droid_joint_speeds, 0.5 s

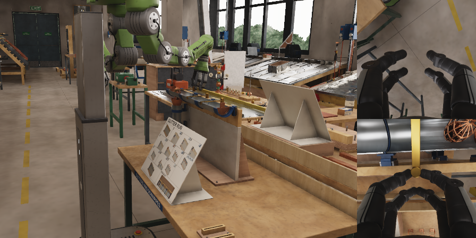R joints -36 39 31 38 116 160 59, 506 141 384, -18 -1 -98, 2 100 -1, 10, tips 19 -13 146, 18 13 146, -18 5 145, -18 -5 145. L joints 97 -22 82 54 116 152 -15, 32 591 352, 0 0 -100, -82 57 0, 33, tips 19 24 146, 18 -25 147, -18 -24 147, -18 24 147. Torso joints 834. Base. Camera -347 -1621 647, 38 90 -22, 92 -38 2

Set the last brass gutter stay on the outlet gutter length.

[0.00, 0.05, -0.09, 0.03, 0.04, -0.05, 0.03, 1.00, 0.000, 0.000, 0.000, 0.000, 0.000, 0.000, 0.000, 0.000, 0.000, 0.000, 0.000, 0.000, 0.00, 0.00, 0.00, 0.00, 0.00, 0.00, 0.00, 0.74, 0.000, 0.000, 0.000, 0.000, 0.000, 0.000, 0.000, 0.000, 0.000, 0.000, 0.000, 0.000, 0.000, 0.000, 0.000, 0.000]
